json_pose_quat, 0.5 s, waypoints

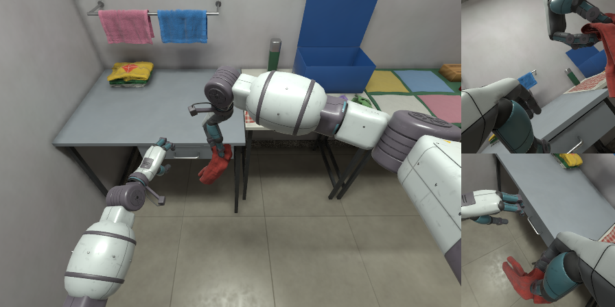R 633 40 963, -39 -20 -90, 80 40 -44, 4, tips 21 43 154, 30 68 156, 6 66 155. L 686 244 866, 69 -15 -71, -69 16 -70, 55, tips 22 -20 153, 30 -95 154, 6 -96 154. Base. Head 0 49. Camera 111 0 1543, 66 0 -75, 0 -100 0
{"right": {"position": [0.633, 0.040, 0.963], "rotation": [0.119, -0.511, -0.829, 0.193], "gripper": 0.004, "thumb": [0.021, 0.043, 0.154], "index": [0.030, 0.068, 0.156], "middle": [0.006, 0.066, 0.155]}, "left": {"position": [0.686, 0.244, 0.866], "rotation": [0.239, -0.579, 0.722, -0.295], "gripper": 0.055, "thumb": [0.022, -0.020, 0.153], "index": [0.030, -0.095, 0.154], "middle": [0.006, -0.096, 0.154]}, "base": [0.000, 0.000, 0.000], "head": [-0.001, 0.849]}

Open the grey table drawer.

{"right": {"rotation": [0.119, -0.506, -0.831, 0.198], "gripper": 0.000, "thumb": [0.023, 0.062, 0.148], "index": [0.029, 0.055, 0.151], "middle": [0.006, 0.060, 0.152]}, "left": {"position": [0.707, 0.235, 0.821], "rotation": [0.274, -0.586, 0.693, -0.318], "gripper": 0.040, "thumb": [0.022, -0.033, 0.152], "index": [0.030, -0.088, 0.154], "middle": [0.006, -0.089, 0.154]}, "base": [0.001, 0.000, 0.000], "head": [0.012, 0.834]}
